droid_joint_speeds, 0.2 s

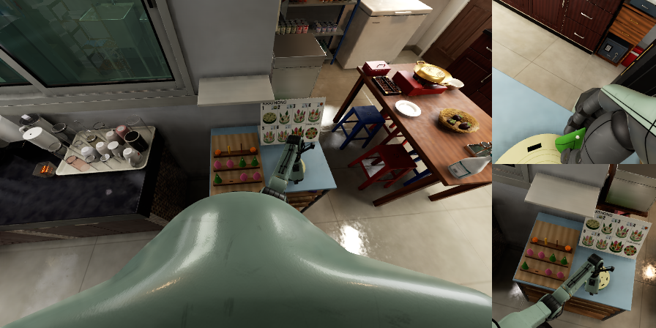R joints 30 27 63 -18 -103 152, 512 -338 71, 29 -17 -94, -96 -1 -29, 17, tips 19 37 148, 31 73 150, 9 73 150, -13 51 69. Torso joints 789. Camera 97 -6 952, 50 -4 -86, -8 -100 0

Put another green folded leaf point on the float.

[0.00, 0.00, 0.00, 0.00, 0.00, 0.00, 0.81, 0.000, 0.006, 0.000, 0.000, 0.000, 0.000, 0.000, 0.000, 0.000, 0.000, -0.003, 0.019, 0.000]
